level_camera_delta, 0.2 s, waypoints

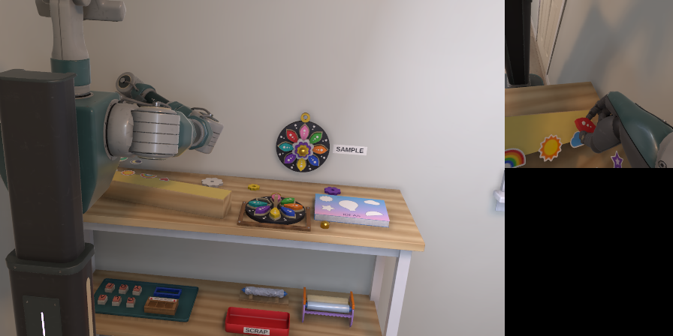R -414 524 1475, 6 100 -4, -80 3 -59, 12, tips 15 28 124, 15 66 125, 6 45 64, -10 42 58, -22 41 52. Base. Camera 639, 2 34 94, 100 -5 0

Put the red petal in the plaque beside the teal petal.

R526500496502480499488t501508498i502494499m500500501r499500501l500500500
